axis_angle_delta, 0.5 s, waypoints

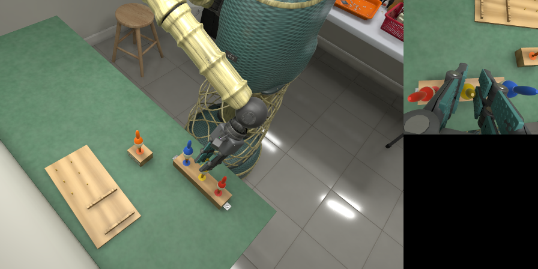R 624 243 967, 46 -16 -87, -33 -94 0, 21. Base. Camera 1005 440 1735, -48 -30 -82, -67 73 13

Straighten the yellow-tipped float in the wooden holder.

position: -0.2 -0.3 3.1; rotation: 0.67 -0.74 0.00 0.1; gripper: 2.8
base: 0.0 0.0 0.0
